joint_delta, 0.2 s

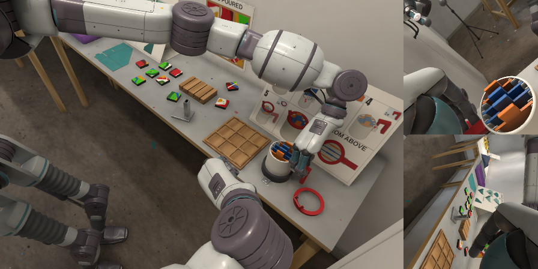R joints 60 56 -35 114 113 -67 -107, 620 -151 235, 50 51 -70, -65 75 8, 25, tips 21 26 153, 22 90 155, 9 55 93. L joints 102 7 -91 34 126 -86 -119, 856 -38 101, 11 -18 -98, 74 67 -4, 15, tips 21 -41 153, 33 -76 155, 9 -76 155. Torso joints 482. Base. Camera 526 -451 746, 3 65 -76, 100 -5 0

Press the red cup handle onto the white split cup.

Rt501501500i500500500m500500500 L499499500499499500501501t500500500i500500500m500499500 B500500500
